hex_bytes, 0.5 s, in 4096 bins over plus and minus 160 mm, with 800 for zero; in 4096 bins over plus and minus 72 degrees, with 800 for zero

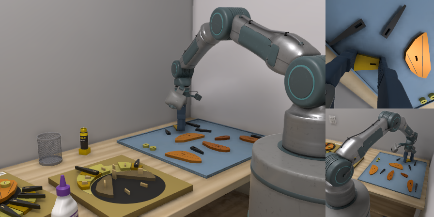R 79 451 1512, -1 100 -9, -9 -9 -99, 58. Base. Camera 472, 0 24 97, 100 0 0

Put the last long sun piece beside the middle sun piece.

7FC8057EF7F38017FF777800800800
